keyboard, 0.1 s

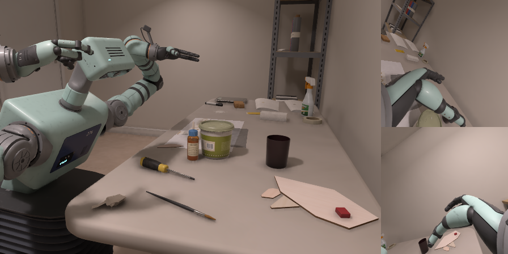R -224 24 634, 61 20 77, 77 -39 -51, 44, tips 12 -1 102, 13 74 100, 5 37 63. L -10 26 1094, 72 14 -68, -67 -12 -73, 81, tips 13 10 103, 18 -89 104, 3 -89 105. Camera 1113, 0 25 97, 100 -1 0

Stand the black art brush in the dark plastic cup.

R> x9 index 0 -3 0
